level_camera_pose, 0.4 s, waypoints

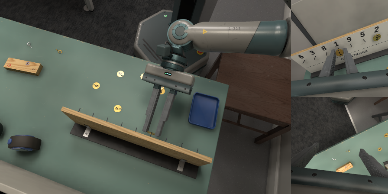R -287 400 548, 0 100 0, 58 0 -82, 128. L 23 528 127, -30 40 -86, -90 19 40, 24. Camera 620, 1 92 39, 100 -1 0
R428600387500600500558500418128 L506632282470540414410519540024

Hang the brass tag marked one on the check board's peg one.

L505632280470540414410519540022
